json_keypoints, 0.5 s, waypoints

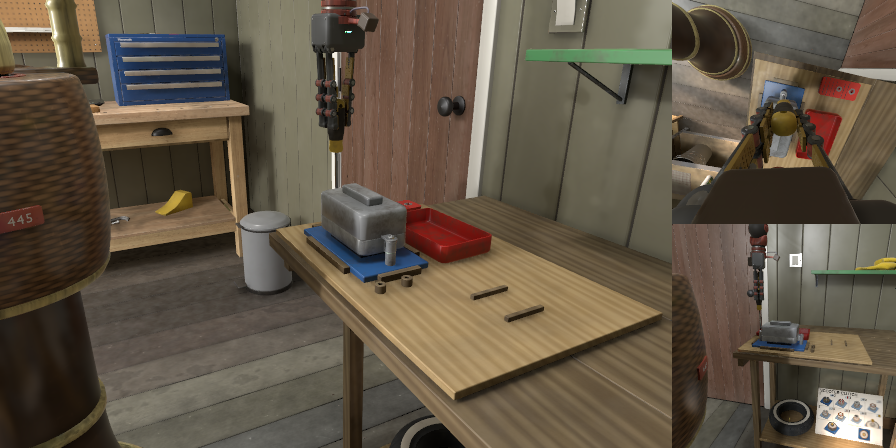R 324 527 251, -2 -1 -100, 12 99 -1, 31. Base. Camera 956 -169 377, -63 69 -34, 74 67 0
{"arm": {"points": [326.1, 528.7, 370.8, 321.2, 502.3, 251.1, 327.1, 552.6, 250.5]}, "base": [0.0, 0.0, 0.000]}

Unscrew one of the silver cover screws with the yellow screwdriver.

{"arm": {"points": [325.4, 528.0, 375.3, 324.4, 507.0, 255.3, 324.5, 548.5, 255.2]}, "base": [0.2, -0.1, 0.000]}
